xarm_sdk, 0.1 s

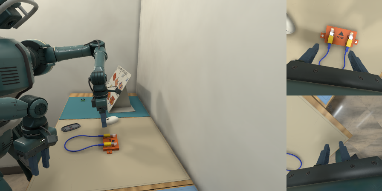R 327 -228 91, 0 1 -100, -31 -95 -1, 28. L 439 102 115, 12 4 -99, 28 -96 -1, 85. Base. Camera 666 -695 508, -6 95 -30, 99 8 7
right.set_servo_cartesian([326.8, -228.5, 91.1, -179.6, -0.2, -18.2])
right.set_gripper_position(215)
left.set_servo_cartesian([438.9, 102.3, 115.2, -179.6, -7.0, 16.0])
left.set_gripper_position(657)
base.move(0.0, 0.0, 0.0)

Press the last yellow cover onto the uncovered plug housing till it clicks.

right.set_servo_cartesian([326.7, -228.4, 91.0, -179.6, -0.2, -18.2])
left.set_servo_cartesian([438.0, 96.2, 128.7, -179.5, -0.5, 16.0])
left.set_gripper_position(731)
